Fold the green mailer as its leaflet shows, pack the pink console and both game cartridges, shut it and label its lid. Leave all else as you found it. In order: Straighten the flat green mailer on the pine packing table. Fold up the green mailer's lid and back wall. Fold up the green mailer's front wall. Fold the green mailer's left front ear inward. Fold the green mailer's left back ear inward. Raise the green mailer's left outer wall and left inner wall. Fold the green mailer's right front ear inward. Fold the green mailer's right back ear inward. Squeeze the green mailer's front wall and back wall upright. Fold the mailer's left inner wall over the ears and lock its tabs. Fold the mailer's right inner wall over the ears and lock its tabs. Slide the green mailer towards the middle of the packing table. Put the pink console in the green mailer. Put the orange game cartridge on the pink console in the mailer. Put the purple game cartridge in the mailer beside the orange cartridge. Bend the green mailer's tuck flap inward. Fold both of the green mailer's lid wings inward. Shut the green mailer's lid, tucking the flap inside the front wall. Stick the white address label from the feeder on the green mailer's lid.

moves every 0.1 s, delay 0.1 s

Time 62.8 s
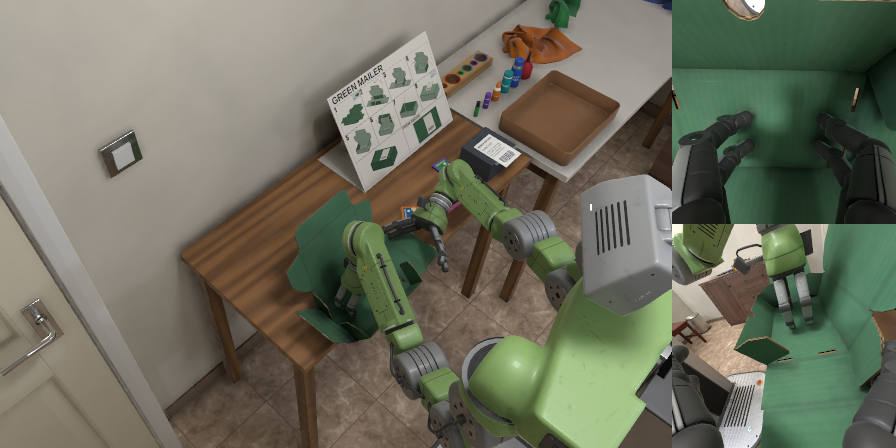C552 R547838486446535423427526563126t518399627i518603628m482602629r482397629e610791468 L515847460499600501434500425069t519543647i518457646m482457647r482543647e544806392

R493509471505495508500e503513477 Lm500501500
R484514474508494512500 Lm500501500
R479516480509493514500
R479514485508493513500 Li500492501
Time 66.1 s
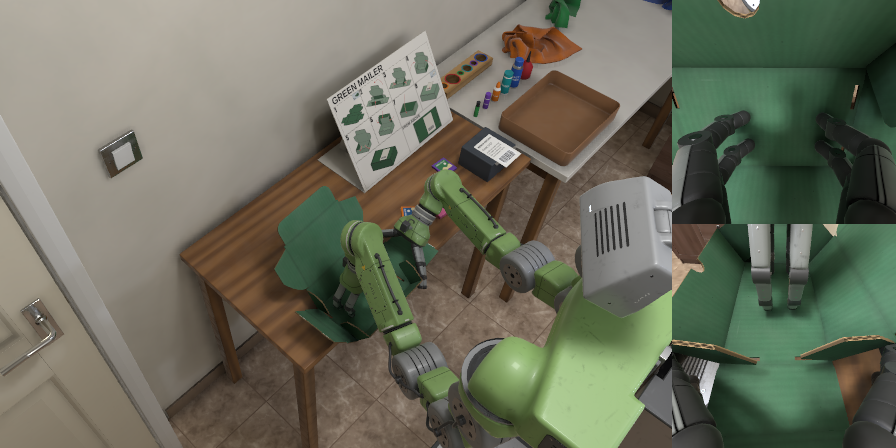C552 R535848486445562444425494566126t518399627i518602629m482603628r482397629e609803456 L514847461500600501433501425072t519543647i518454647m482457647r482546647e544807393

R499496494484499511500 Lr500495500
R499496494484499511500 Li500500501m500500499r500494500
R498494493484499511500 Li500501500
R497494493486500509500t501500500i500502499 Lr500493501
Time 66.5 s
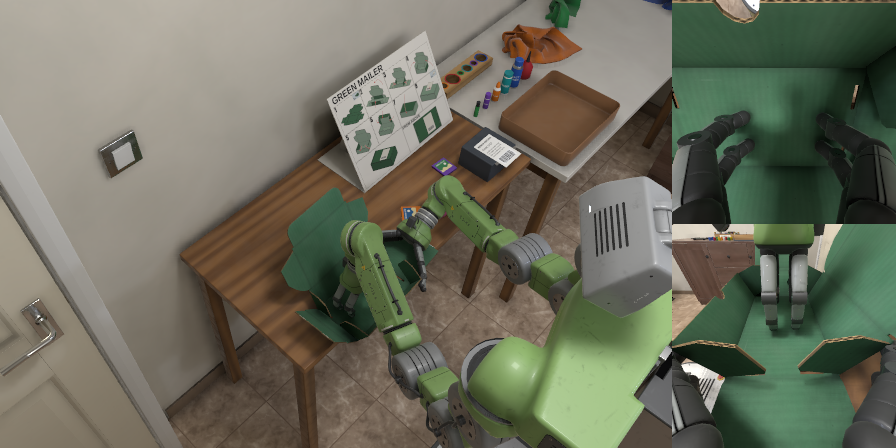C552 R534846483438537431425498566126t518399627i518602629m482603628r482397629e609802461 L514847461500600501433501425073t519543647i518454647m482457647r482546647e544807393

R498496495492500505500t501500499 Li500502501r500492501
Li500503501
Ri500498501 Li500504501r500491501
Rt500499499
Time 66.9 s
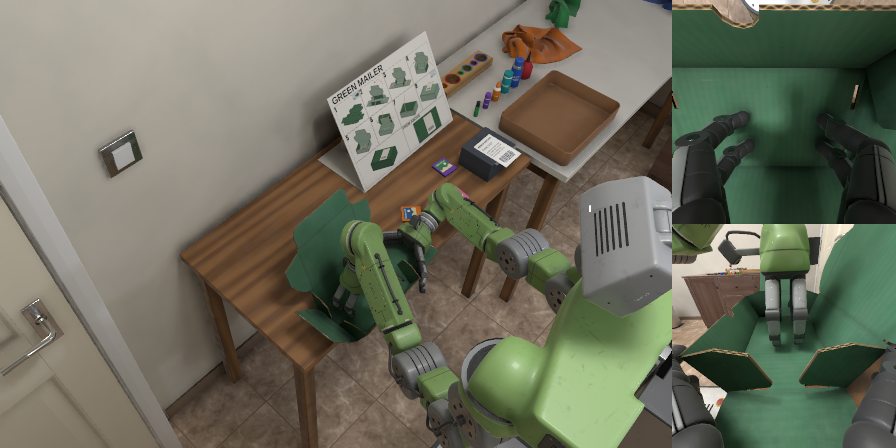C552 R533843481435522427425500566126t519400627i518605626m482603628r482397629e608802464 L514847461499600501433500425073t519543647i518454646m482457646r482546646e544807393

Rt500507507i500490508m500493506r500508506 Li500505501r500490501
Rt500511510i500489509m500488509r500512510 Li500506501r500489501
Ri500488509m500487509r500513509 Lm500500501
Ri500487509m500487509r500513509 Li500507502r500488501
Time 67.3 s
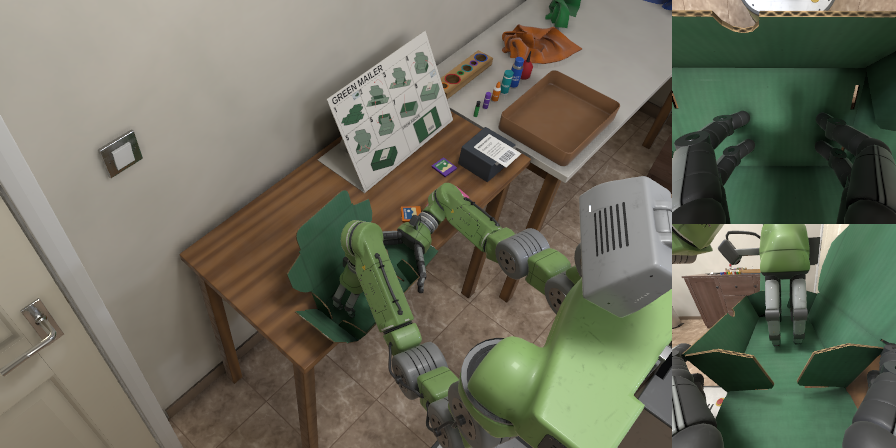C552 R533843481435522427425500566126t519404632i518600631m482597633r482403634e608802464 L514847461499600501433500425073t519543647i518454646m482457646r482546646e544807393

Ri500487509m500488507r500513508 Lr500487501
Ri500488508m500489506r500513507 Li500508502
Rm500489506 Lm500499500r500486500
Rt500502502m500490505r500509504 Li500509501r500485500
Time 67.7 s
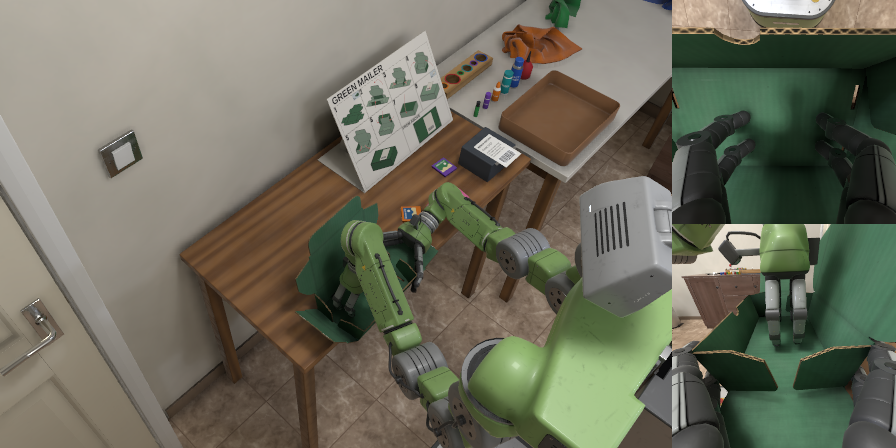C552 R534843481435522427425500566126t519410636i518591638m482583642r482417643e608802464 L514847461499600501433501425072t519543647i518454647m482458647r482546647e544807393

hold
Li500509501r500485500
Rt500503502i500495503 Li500510501
Ri500494503 Lr500484500
